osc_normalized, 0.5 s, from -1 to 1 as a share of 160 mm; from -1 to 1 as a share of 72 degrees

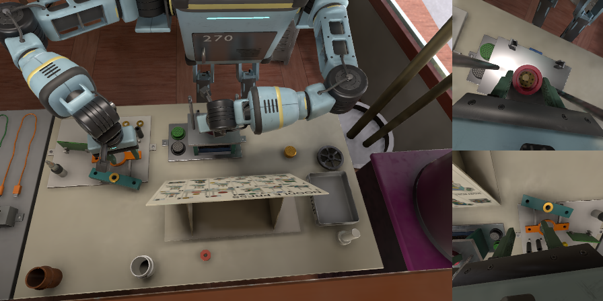R 464 -336 143, 0 0 -100, 18 -98 0, 54. L 343 -77 101, -42 -7 -91, -18 98 0, 58. Base. Camera 808 -98 866, -44 6 -90, 7 100 4

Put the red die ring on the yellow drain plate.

[0.000, 0.000, 0.000, 0.000, 0.000, 0.000, 0.03, 0.000, 0.000, -0.006, 0.000, 0.000, 0.000, -0.33, 0.000, 0.000, 0.000]
